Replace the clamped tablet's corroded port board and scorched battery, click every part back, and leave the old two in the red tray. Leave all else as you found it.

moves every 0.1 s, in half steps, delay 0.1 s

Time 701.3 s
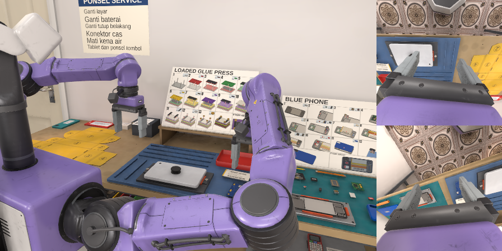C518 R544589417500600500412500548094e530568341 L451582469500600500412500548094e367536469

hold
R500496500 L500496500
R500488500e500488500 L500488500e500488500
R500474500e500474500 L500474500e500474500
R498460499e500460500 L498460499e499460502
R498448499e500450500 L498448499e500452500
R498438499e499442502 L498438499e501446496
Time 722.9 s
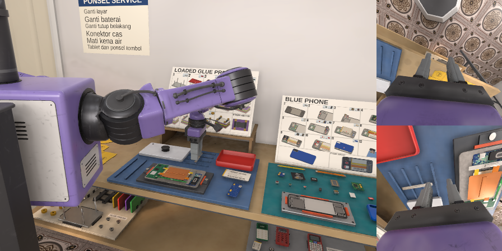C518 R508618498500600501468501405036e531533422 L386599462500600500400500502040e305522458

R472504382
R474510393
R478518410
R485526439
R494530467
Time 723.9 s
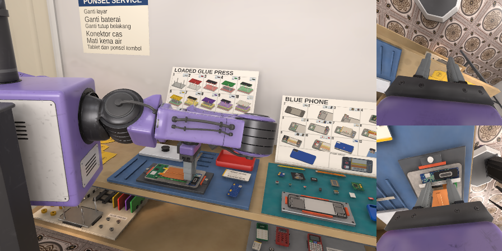C518 R502623470500600500468500405036e536554394 L386599462500600500400500502040e305522458

hold
hold
hold
R502500501
R502494501
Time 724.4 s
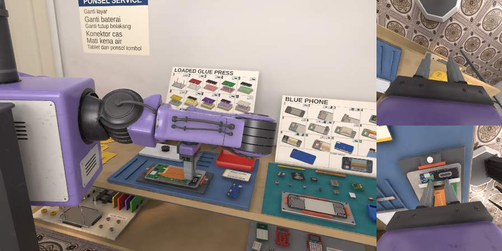C518 R502623470500600500468500405026e537553394 L386599462500600500400500502040e305522458

R502488501
R502480501
R500480500
R500482500
R500488500
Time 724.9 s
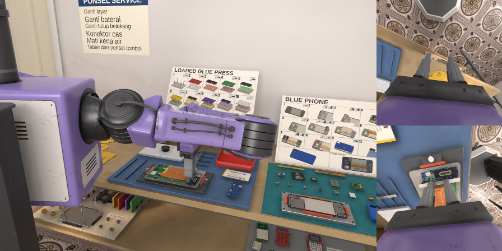C518 R502620470500600501468500405026e536554393 L386599462500600500400500502040e305522458

R500492500
hold
hold
hold
R500494531
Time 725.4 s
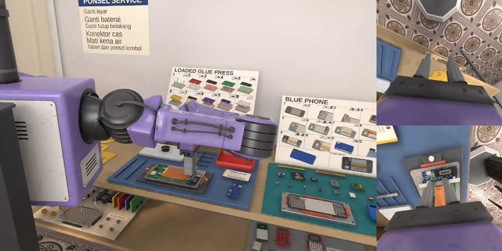C518 R502618470500600500468500405026e536554393 L386599462500600500400500502040e305522458

R502490564
R507490599e495392617
R509494621500500500500e478390632
R508498633
R505500639
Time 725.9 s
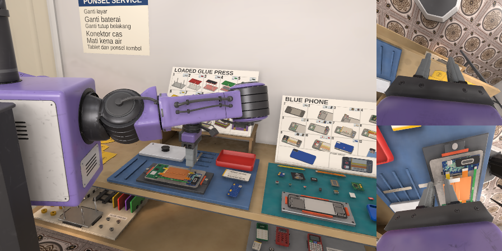C518 R504617487500600499468499405026e536539410 L386599462500600500400500502040e305522458

R505502639
R505508636
R504526622
R503544601
R502552564
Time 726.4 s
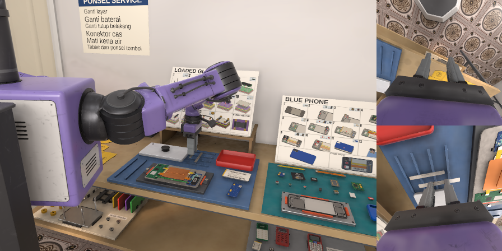C518 R505619515500600499468499405026e522531438 L386599462500600500400500502040e305522458

R502548530
R502530507
R502514501500500500510
R500504500500500500507
R500504500
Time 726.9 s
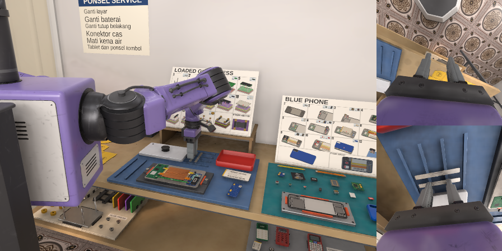C518 R505626521500600500468500405036e517536446 L386599462500600500400500502040e305522458

hold
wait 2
R498482493
R496460479
R490450446
R483456406500500500486
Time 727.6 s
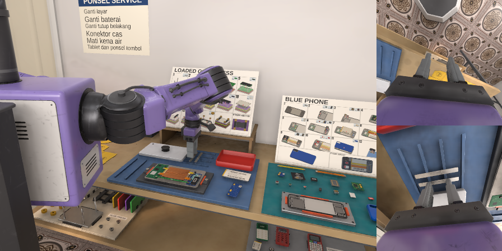C518 R505624520500600500468500405033e518534445 L386599462500600500400500502040e305522458

R476472377
R474486365
R473498362
R472504364
R473510372
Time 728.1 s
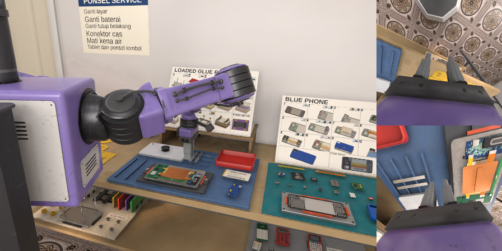C518 R501618496500600501468501405019e530531423 L386599462500600500400500502040e305522458

R474516386
R482526421
R490532456
R495526483
hold
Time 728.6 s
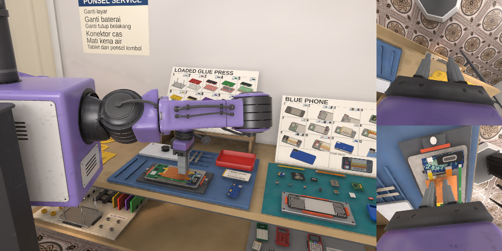C518 R496622474500600501468500405019e537544404 L386599462500600500400500502040e305522458

hold
hold
R500504497500500500480
hold
R502504501
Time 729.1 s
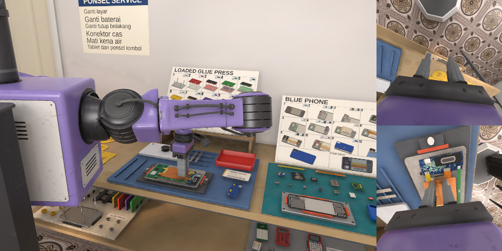C518 R496623474500600500468500405012e537544405 L386599462500600500400500502040e305522458

hold
R500500500
R500494500
R500488500
R500480500
R500474500
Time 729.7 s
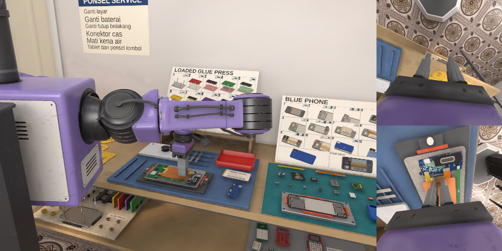C518 R496623474500600500468500405010e537544404 L386599462500600500400500502040e305522458

R500476500
R500486500
hold
hold
hold
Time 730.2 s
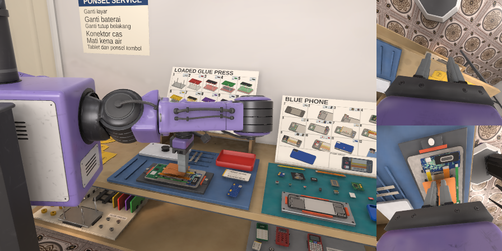C518 R496619474500600500469500405010e537545403 L386599462500600500400500502040e305522458

hold
hold
R471494504
R438488509
R403488514
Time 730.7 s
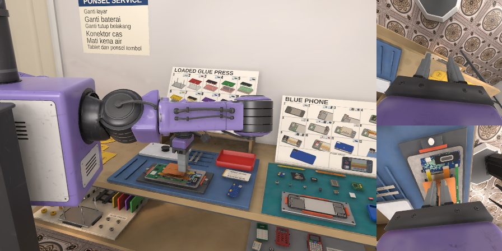C518 R495618474500600500468500405010e537544404 L386599462500600500400500502040e305522458

R381492516
R368496516500500503500
R362498517
R362502517
R365508516
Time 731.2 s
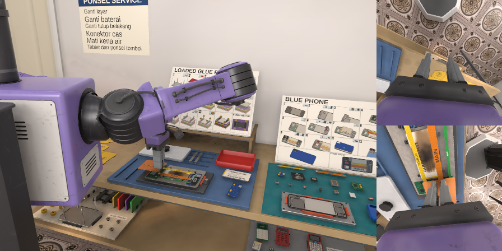C518 R471617477501600500468500405010e528528427 L386599462500600500400500502040e305522458

R381526513
R402542510
R435550507
R469544503500500503500
R490528502
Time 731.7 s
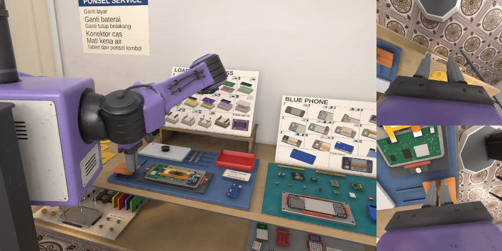C518 R447623480501600500468500405010e513527447 L386599462500600500400500502040e305522458

R499514502500500503510
R500504500500500500507
hold
hold
hold
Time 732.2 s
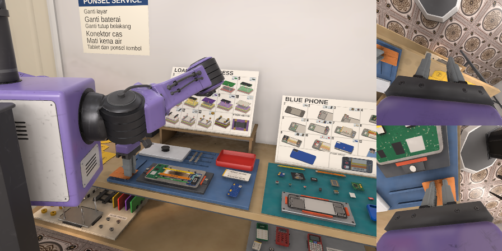C518 R446626480500600500468500405017e512529449 L386599462500600500400500502040e305522458

hold
R504480498502500504500
R515460494504500508500
R547448484506500515500
R581456471508500519496
R605472460507500523500
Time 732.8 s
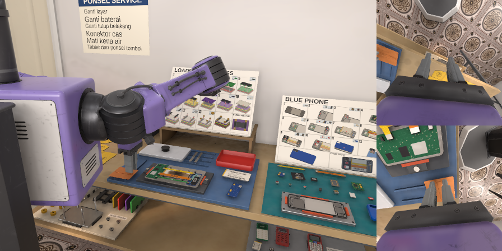C518 R449621479496600502468500405017e517528443 L386599462500600500400500502040e305522458

R616486456508500525500
R616496456508500525500
R614500456508500525500
R613500453508500525500e498650294
R614504451507500523500
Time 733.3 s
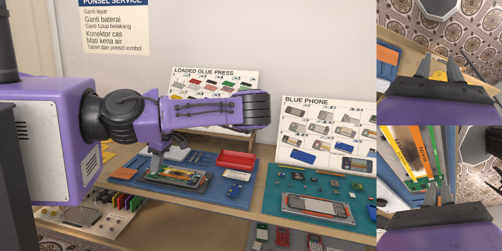C518 R473617471477597508468500405013e537546402 L386599462500600500400500502040e305522458

R612510455506500521500
R600518460506500518500
R568526473506500512500
R538530485502500507500
R515524494
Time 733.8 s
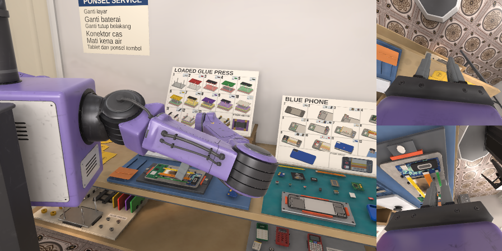C518 R494620462461591513469500405013e530565372 L386599462500600500400500502040e305522458

hold
hold
hold
R502502501500502500486
hold
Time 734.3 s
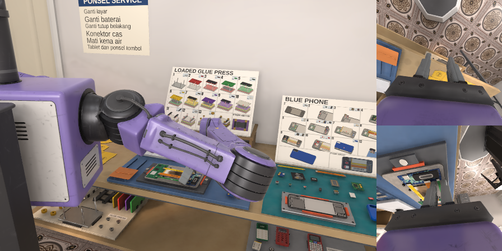C518 R496622461460591513469500405013e529565371 L386599462500600500400500502040e305522458

hold
R502502501500500500500
R502498501
R502494501
R502488501
R502480501
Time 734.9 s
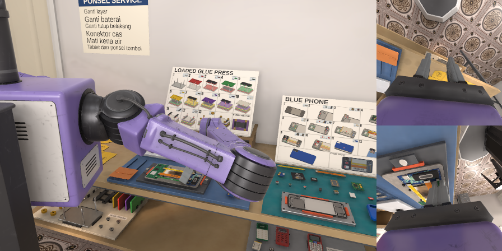C518 R496622461460591513468500405004e529565371 L386599462500600500400500502040e305522458

R501478498
R498482499
R498488499
hold
hold
